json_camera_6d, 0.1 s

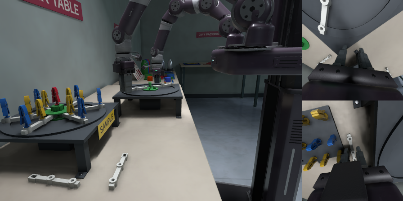R 38 -80 1149, 1 99 15, -11 15 -98, 24. L -111 -48 786, 3 96 26, 60 19 -77, 36. Base. Camera 291, -3 -96 -27
{"right": {"position": [0.038, -0.080, 1.149], "rotation": [0.993, 0.006, -0.114, -0.114, 0.147, -0.983], "gripper": 0.024}, "left": {"position": [-0.111, -0.048, 0.786], "rotation": [0.796, -0.183, 0.577, 0.604, 0.191, -0.774], "gripper": 0.036}, "base": [0.000, 0.000, 0.000]}

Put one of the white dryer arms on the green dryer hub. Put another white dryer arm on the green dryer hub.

{"right": {"position": [0.039, -0.055, 1.155], "rotation": [0.993, 0.005, -0.115, -0.115, 0.143, -0.983], "gripper": 0.024}, "left": {"position": [-0.111, -0.048, 0.786], "rotation": [0.796, -0.183, 0.577, 0.604, 0.190, -0.774], "gripper": 0.036}, "base": [0.000, 0.000, 0.000]}
